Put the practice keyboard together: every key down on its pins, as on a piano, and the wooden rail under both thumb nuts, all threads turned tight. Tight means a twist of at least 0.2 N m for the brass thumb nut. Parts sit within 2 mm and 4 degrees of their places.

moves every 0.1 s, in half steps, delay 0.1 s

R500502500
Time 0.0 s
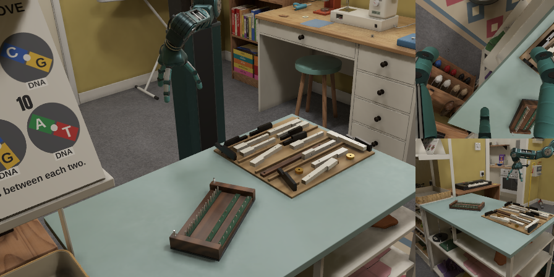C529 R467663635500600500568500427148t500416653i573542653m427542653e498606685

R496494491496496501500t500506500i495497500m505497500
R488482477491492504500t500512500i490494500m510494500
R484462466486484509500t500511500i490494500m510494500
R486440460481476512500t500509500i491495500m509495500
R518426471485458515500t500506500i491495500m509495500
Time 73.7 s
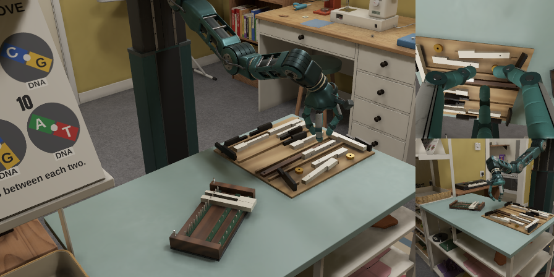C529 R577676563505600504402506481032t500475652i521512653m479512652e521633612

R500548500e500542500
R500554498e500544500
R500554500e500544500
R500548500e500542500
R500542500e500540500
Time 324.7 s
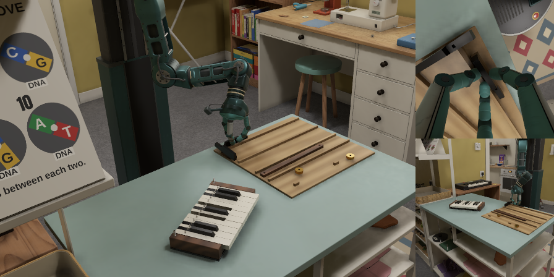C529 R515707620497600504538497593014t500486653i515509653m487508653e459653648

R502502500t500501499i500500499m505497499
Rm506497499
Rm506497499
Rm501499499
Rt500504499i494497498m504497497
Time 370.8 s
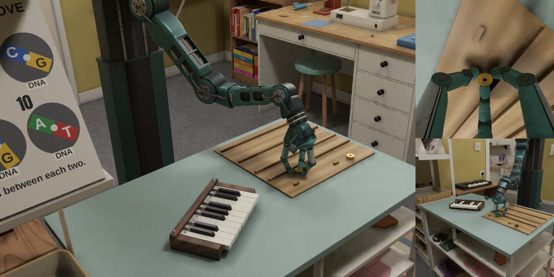C529 R563710569500600500440500580021t500481653i516509653m483510653e497658619

Rt500507497
hold
hold
R500498500
R500492500
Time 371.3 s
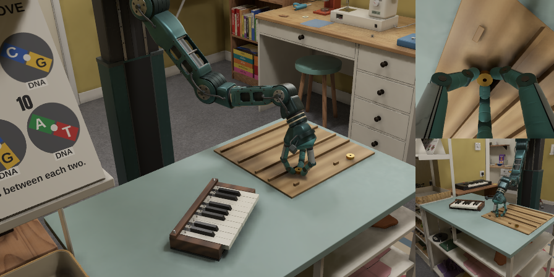C529 R563709569500600500440500580021t500482653i516509653m484509652e497658619

R500484500
R500476500
R500468500
R500460500
R490448495500502500500
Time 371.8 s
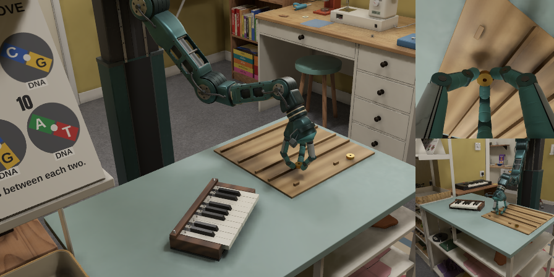C529 R563702569500600500440500580021t500482653i516509653m484509652e498658619

R473436492500506500500
R437438481500514500500
R404450473502520500500
R380468467502524502500
R372478464500526502500
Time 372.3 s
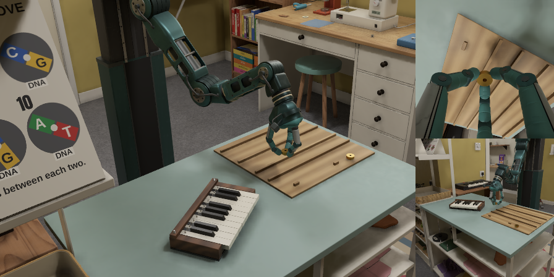C529 R545688564501600500451500587021t500482653i516509653m484509652e491661617

R370492464500526502500
R370500464502526502500
R372504464502526502500
R376502466500524502500
R388504469500522502500
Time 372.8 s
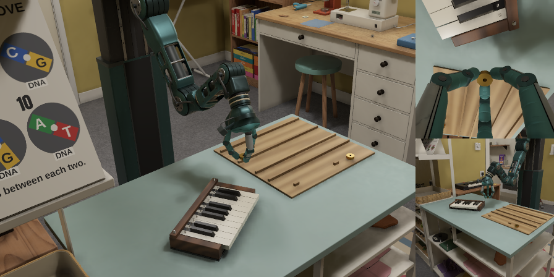C529 R513687555500600500472500596021t500482653i516509653m484509652e476667616

R404508473500520502500
R431522481500516502500
R455538488500510502500
R476542494
R492536497
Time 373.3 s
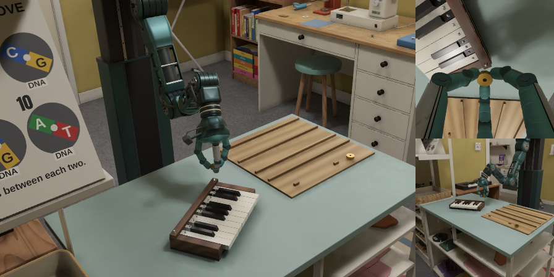C529 R496693550500600500483500599021t500482653i516509653m484509652e468670618

R500522500
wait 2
R500502500
hold
R500504500
R500508500
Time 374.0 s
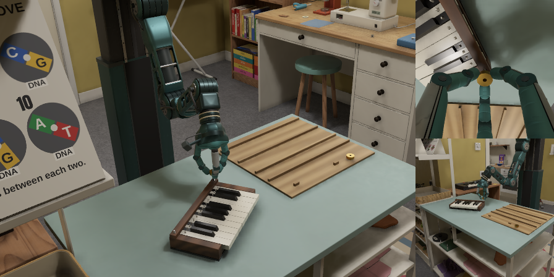C529 R496695550499600500483500599021t500482653i516509653m484509652e467671619

R500510500
R500508500500500498500
R500508500
R500508500
R500508500
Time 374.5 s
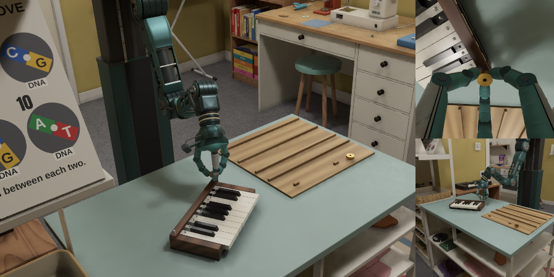C529 R496697550500600500483500599021t500482653i516509653m484509652e466671620

hold
R500506500
R500508500
R500508500
R500506500500506500500
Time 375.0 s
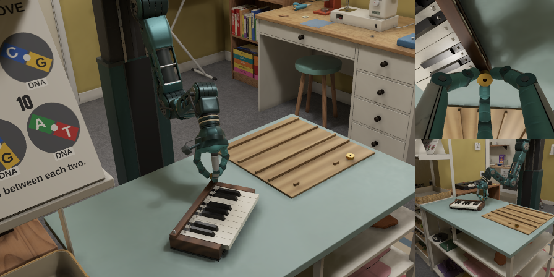C529 R496699550500600500483500599021t500481653i516509652m484509652e466672620

R500504500500530500500
R500504500500554500500
R500504500500568500500
R500504500500572500500
R500504500500572500500
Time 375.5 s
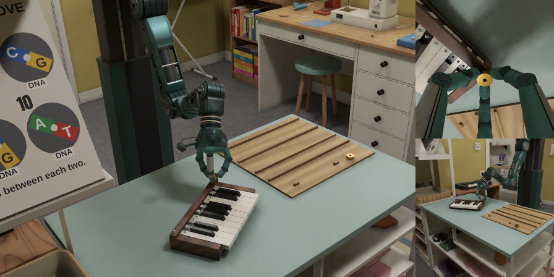C529 R496699550501600500527500596021t500482652i516509652m483510652e470670619

R500502500500568502500
R500500500502544502500
R500498500
R500498500
hold
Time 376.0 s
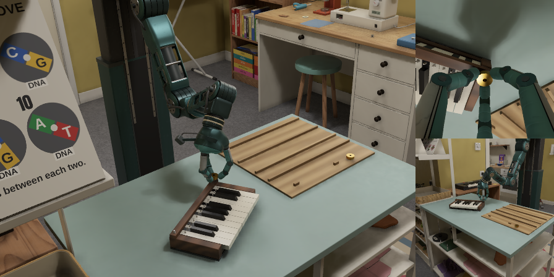C529 R496699550500600500556500583021t500482652i516509652m483510652e473668616

hold
R502496500t500504498i496497498m504497498
R502496500500496500500t500501500i499500500m501500500
R502496500498476500500t500499500i501500500m499501500
R502496502498456500500t500499500i501501500m498501500
R510500505500464500500t500498500i501501499m498501500
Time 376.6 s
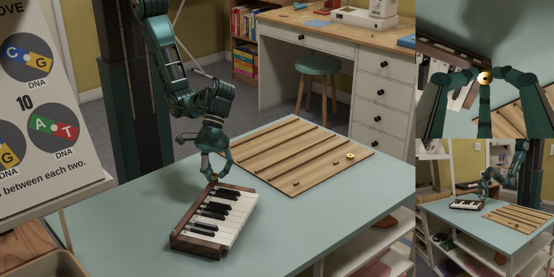C529 R496698550500600500543500590024t500480653i518510653m483510652e472669617

R517504507500484500500t500497499i502501499m497502500
R512504521t500495499i504502500m496502500
R498504532
R476504524
R459504507
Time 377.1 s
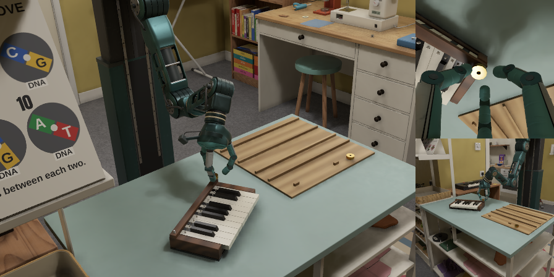C529 R497698554500600499536501593039t500467654i521512653m478512653e470671620

R461504483t500509497
R477502462
R504502454t500502500
R522504456t500500501m506497498
R534504475m509495498
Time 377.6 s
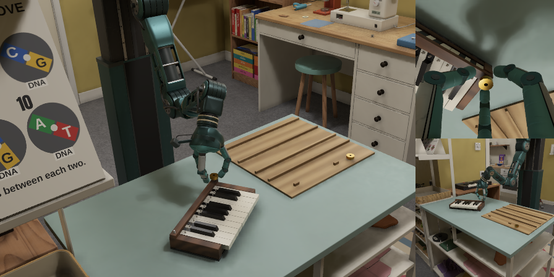C529 R494698547500600500536500593036t500475652i522512653m475514653e471669615

R542502499m504498499
R538500527m501500500
R531502542i493496498
R507504545i491495497
R479504537
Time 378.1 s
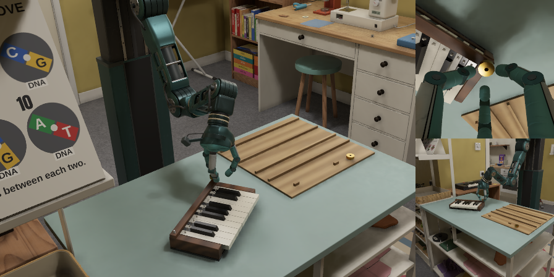C529 R501698552500600499536501593034t500474653i522513653m479512652e473669618

R456504521i499500500
R445506506t500506498
R459502485t500510497i501501500
R479500464t500505499
R506502454t500501500
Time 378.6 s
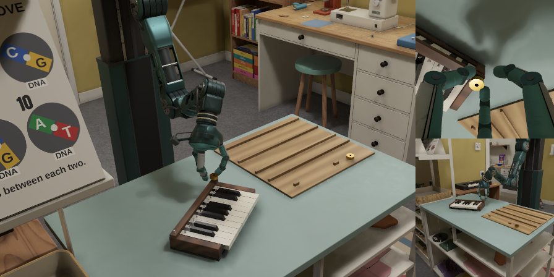C529 R492698552500600500536500593037t500476652i522512652m473516654e469671619

R522504454t500499500
R534504473t500498500m508495497
R542502499
R538500527m501500500
R531502542i494496499
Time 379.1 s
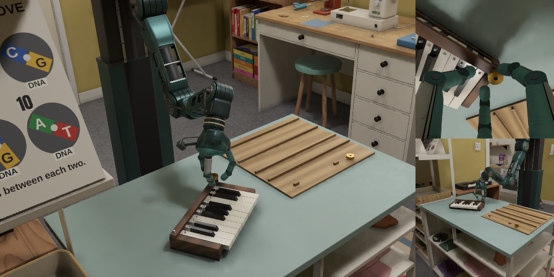C529 R499698548500600500536500593039t500475652i529517654m479512652e473668615

R507502545i491495498
R479504537
R456504519i499499500
R445506506t500506499
R459502485t500509498i501501500
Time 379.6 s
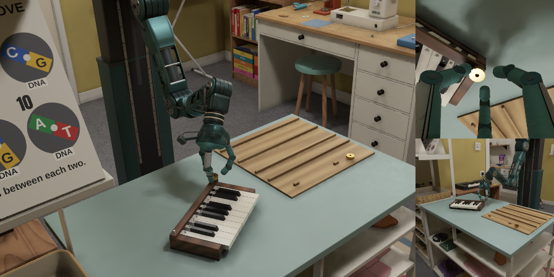C529 R494698554500600499536501593035t500472653i521512653m478513652e469671621

R479502464
R506502454t500501500
R522504454t500499500
R534504473m508495497
R542502499m504498499
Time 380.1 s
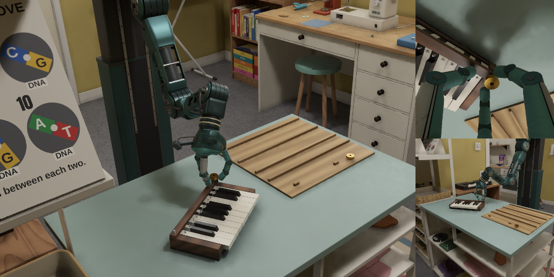C529 R495698546500600500536500593035t500475652i523513653m478513653e472668615

R540500527m501500500
R531500542i494496498
R507502545i491495497
R479504537i496498499
R456504519t500501500i499500500
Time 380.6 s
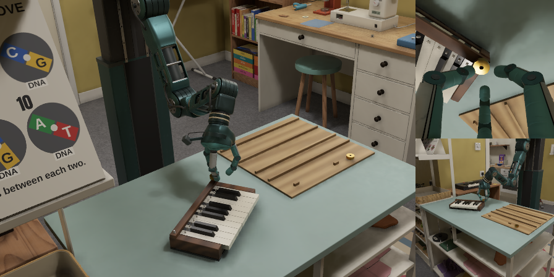C529 R500698553500600498536502593036t500469653i521512652m479512652e472670620

R445506506t500506499
R459504487t500509498
R479502464
R504504454t500501500
R522504452t500499500
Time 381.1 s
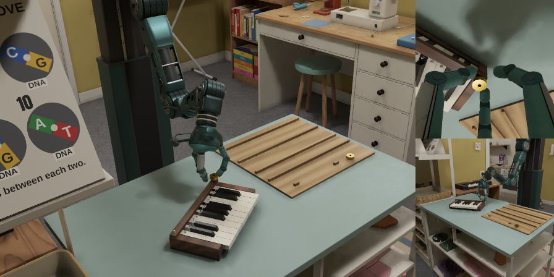C529 R493698550500600500536500593037t500476652i521512652m472516654e469670617

R534504473m508495497
R542500499
R540500529m501499500
R531502542
R507504543i491495498m499501501
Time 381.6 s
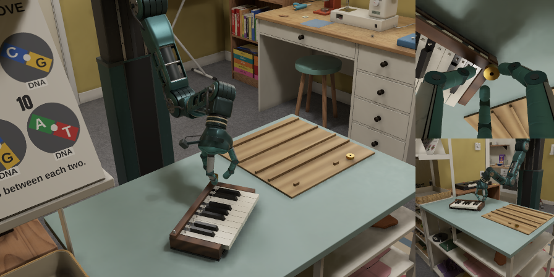C529 R500698550500600499536501593035t500475652i525514653m479512652e473669617

R479504537i496498499
R456504521t500501500i499499500
R445506508t500506499
R457504485t500509498i501501500
R479500464
